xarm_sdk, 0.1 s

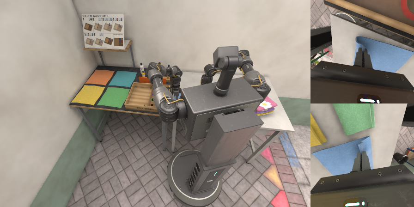R 416 -139 842, -21 20 -96, -92 28 27, 3. L 470 63 842, -29 -3 -95, 91 -31 -27, 3. Base. Camera -416 405 1855, 66 -10 -74, -22 -97 -6
right.set_servo_cartesian([416.3, -139.1, 842.0, 164.4, 7.2, -108.9])
right.set_gripper_position(20)
left.set_servo_cartesian([470.3, 63.0, 841.8, -164.2, 6.9, 73.3])
left.set_gripper_position(21)
base.move(0.0, 0.0, 0.0)

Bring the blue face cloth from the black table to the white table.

right.set_servo_cartesian([425.2, -142.5, 831.9, 161.6, 7.0, -109.3])
right.set_gripper_position(9)
left.set_servo_cartesian([477.6, 60.4, 831.1, -161.3, 6.6, 73.3])
left.set_gripper_position(0)
